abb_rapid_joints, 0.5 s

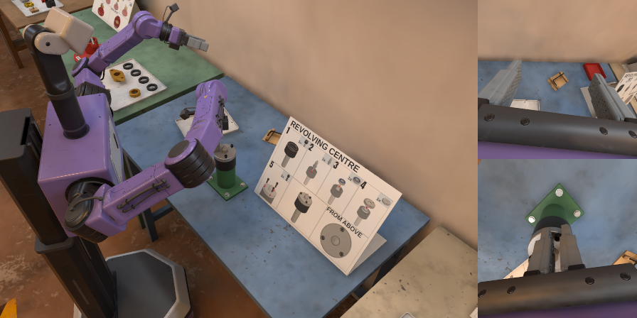R joints 121 9 72 92 93 94 -125, 433 50 979, 0 0 -100, 13 99 0, 14. L joints 143 110 73 130 65 72 16, 472 400 1153, 90 -18 -39, -3 -93 35, 94. Torso joints 682. Base. Camera 281 -899 1883, 17 68 -71, 97 -25 -1
T_ROB_R: MoveAbsJ [121.1,9.0,72.4,92.1,93.0,93.7,-125.5], vmax, fine, tool0;
T_ROB_R: g_MoveTo 13.6;
T_ROB_L: MoveAbsJ [143.1,110.4,73.1,130.2,64.8,72.0,15.7], vmax, fine, tool0;
T_ROB_L: g_MoveTo 94.0;
Set_torso [681.8];
Set_base [0.0,0.0,0.0];

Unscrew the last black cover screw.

T_ROB_R: MoveAbsJ [121.3,8.3,71.9,91.3,93.6,93.2,-54.3], vmax, fine, tool0;
